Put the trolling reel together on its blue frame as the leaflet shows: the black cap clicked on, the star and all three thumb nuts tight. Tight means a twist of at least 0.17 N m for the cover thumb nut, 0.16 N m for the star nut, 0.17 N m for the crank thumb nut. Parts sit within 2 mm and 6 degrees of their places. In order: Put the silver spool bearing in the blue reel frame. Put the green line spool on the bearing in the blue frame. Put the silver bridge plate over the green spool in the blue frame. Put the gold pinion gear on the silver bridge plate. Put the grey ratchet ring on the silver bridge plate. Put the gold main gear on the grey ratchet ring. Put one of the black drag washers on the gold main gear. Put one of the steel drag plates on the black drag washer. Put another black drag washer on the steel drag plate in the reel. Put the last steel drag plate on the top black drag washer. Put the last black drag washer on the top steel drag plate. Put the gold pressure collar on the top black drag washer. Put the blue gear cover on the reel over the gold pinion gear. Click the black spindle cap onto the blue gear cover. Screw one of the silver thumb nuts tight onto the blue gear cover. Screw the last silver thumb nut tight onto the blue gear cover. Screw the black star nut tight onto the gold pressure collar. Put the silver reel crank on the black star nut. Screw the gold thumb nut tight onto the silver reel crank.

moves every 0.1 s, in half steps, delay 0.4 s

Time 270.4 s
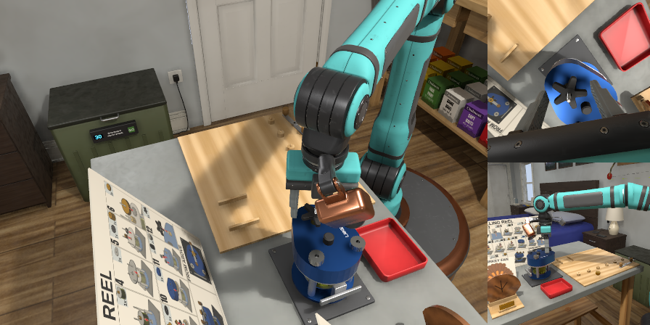C542 R524629356500600500599500511066

R498498504501348498500
R499498502500348500500
R501496503500348500500
R501496503500348500500
R501496503500376500500
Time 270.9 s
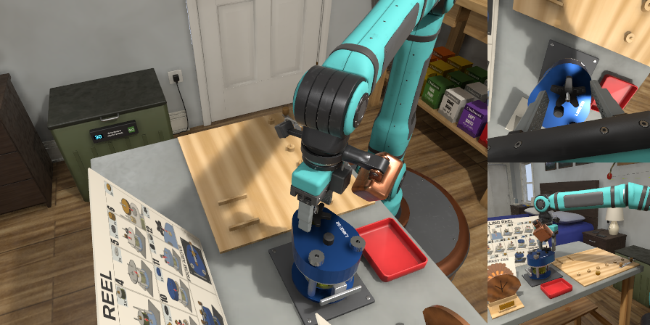C542 R524628356500600500541500591066

R501498503500422500500
hold
hold
hold
hold
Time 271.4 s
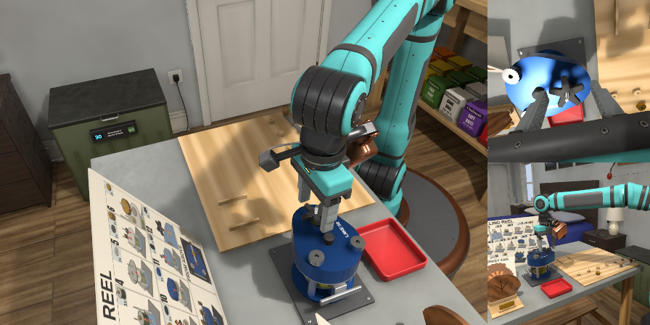C542 R524628356501600500447500585066

R501496503500500500472
hold
hold
hold
hold
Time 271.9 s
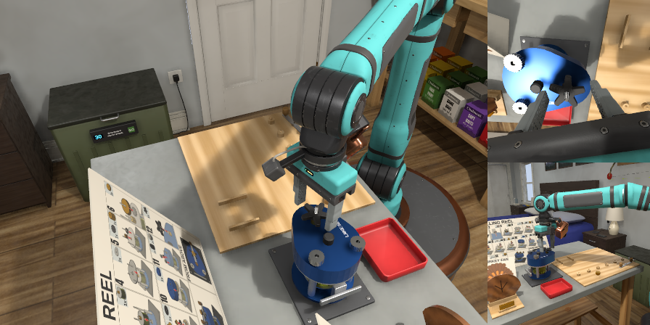C542 R524628356501600500439500579066

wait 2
R501498503500528500500
R503498504500574500500
R504498502500614500500
R505498503500638500500
R504498502500646500500
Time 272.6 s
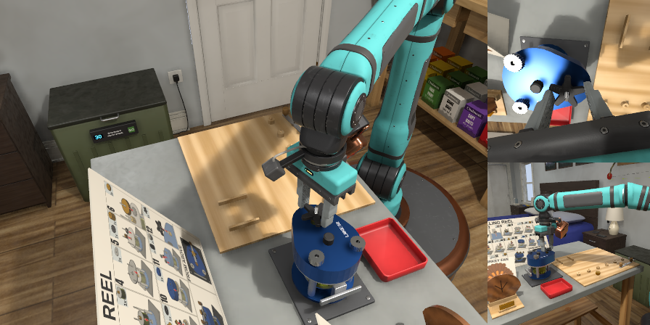C542 R524628356501600500441500581047

R504498502500648500500
R504496500500648500500
R504496500500648500500
R503496499500650500500
R503496499500652500500
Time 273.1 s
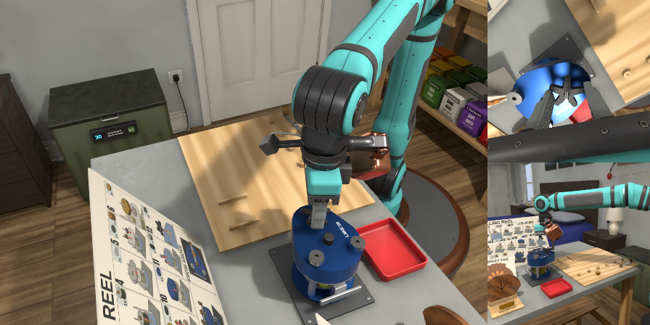C542 R524628356501600500524500597047

R501496498500652500500
R501496498500652500500
R501496498500652500500
R498496499500652500500
R498496499500652500500
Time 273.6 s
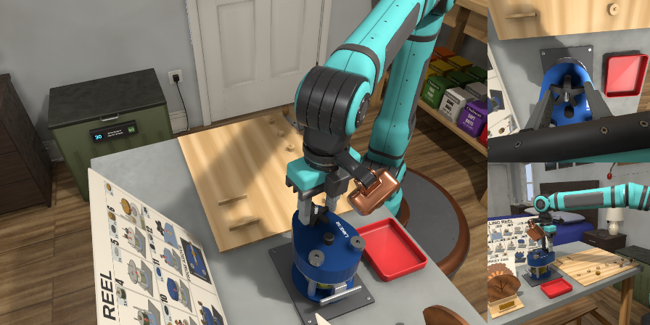C542 R525628355500600499595500530047

R497496501500652500500
R497496501500652500500
R497496501500652500500
R496496503500652500500
R496496503500652500500
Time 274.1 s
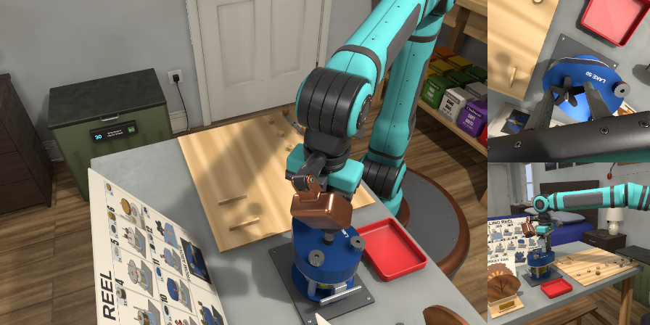C542 R524628355500600500574500433047

R498496504500652500500
R497496505500652500500
R497496505500652500500
R499496506500652500500
R499496506500652500500
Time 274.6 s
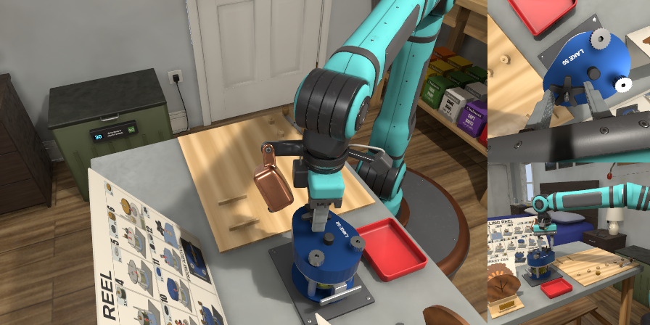C542 R524628355500600500480500402047

R499496506500652500500
R501496507500652500500
R502496505500638500500
R502496505500596500500
R501496503500554500500
